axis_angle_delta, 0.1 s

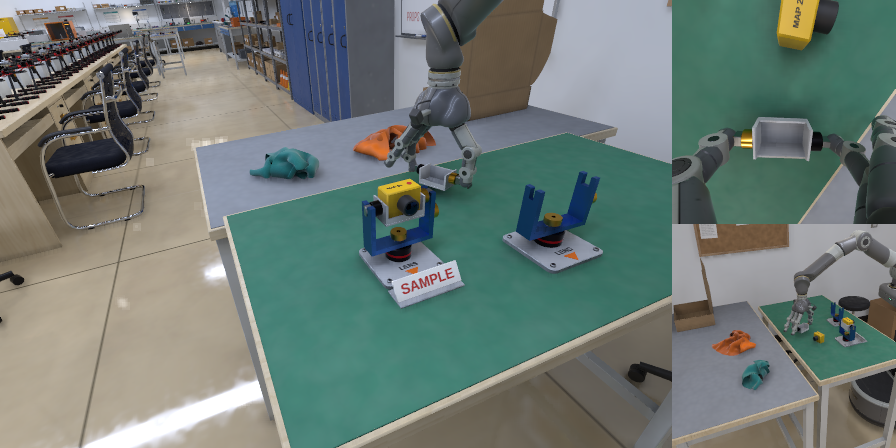R 729 118 50, 0 0 -100, 83 56 0, 110, tips 0 -70 176, 30 109 169, 0 63 179, -30 111 168. Camera 29 431 384, 85 -10 -52, -16 -98 -8

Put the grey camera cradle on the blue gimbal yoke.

position: -2.6 -1.0 3.8; rotation: 0.00 0.00 1.00 7.0; gripper: 9.5; thumb: 0.0 1.3 0.1; index: 0.0 -0.2 0.2; middle: 0.0 -2.1 -0.1; ring: 0.0 -0.8 0.5
